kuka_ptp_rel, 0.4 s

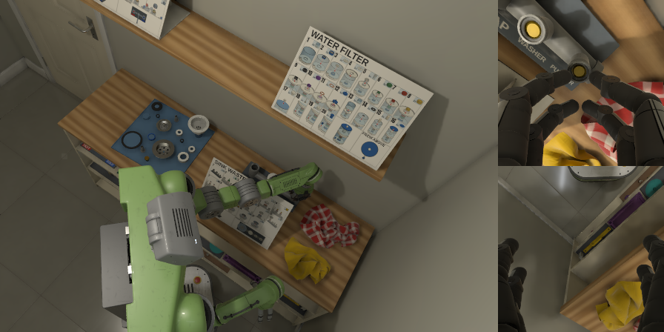R joints -12 -54 94 78 106 164 27, 362 -140 191, 0 0 -100, 0 100 0, 126, tips 18 -74 147, 18 74 147, -18 74 147, -18 -74 147. L joints 11 45 20 28 143 113 -51, 665 313 105, 0 0 -100, 100 -4 0, 18, tips 19 16 147, 18 -18 148, -18 -10 146, -18 9 146. Torso joints 769. Base. Camera 90 -315 1775, 19 43 -88, 97 -20 12

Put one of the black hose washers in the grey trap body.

R: PTP_REL {A1 0.00, A2 0.07, A3 -0.01, A4 -0.08, A5 0.00, A6 0.00, A7 0.00}
L: PTP_REL {A1 0.08, A2 -0.73, A3 2.22, A4 0.27, A5 -1.39, A6 2.59, A7 -1.48}
L: GRIP(21.3)
L: SET_thumb({thumb_x 0.0, thumb_y 2.6, thumb_z -1.1})
L: SET_index({index_x 0.0, index_y 1.7, index_z -1.2})
L: SET_middle({middle_x 0.0, middle_y -7.2, middle_z -0.2})
L: SET_ring({ring_x 0.0, ring_y 7.2, ring_z -0.2})
